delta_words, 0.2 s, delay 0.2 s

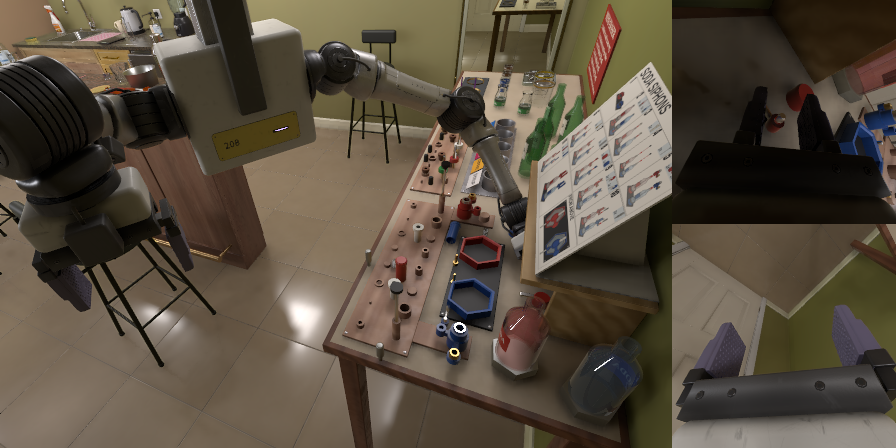R -244 266 263, 0 100 0, 90 0 44, 94. L 446 718 600, 11 33 -94, -85 -46 -26, 35. Base. Camera 751, -7 65 76, 99 10 0

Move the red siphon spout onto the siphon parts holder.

L close 28 B500500500
